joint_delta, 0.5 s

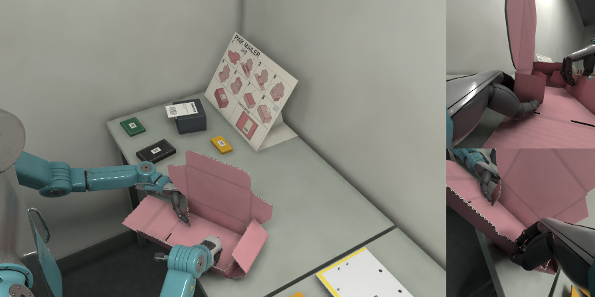R joints 36 31 -38 109 34 -69 14, 514 -123 40, 8 5 -100, 84 53 10, 1, tips 16 31 123, 23 47 122, 5 47 122. L joints 33 17 -24 62 111 -48 -46, 557 70 5, -3 -85 -52, -85 30 -43, 41, tips 36 -28 122, 19 -89 125, 4 -79 125. Torso joints 294. Base. Camera 224 -707 1037, 37 65 -66, 87 -49 0

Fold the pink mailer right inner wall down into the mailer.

R404538534550453645502499t499506499i497506501m500505502 L495493501483497493467509t479515503i502509500m500502500 B500500500
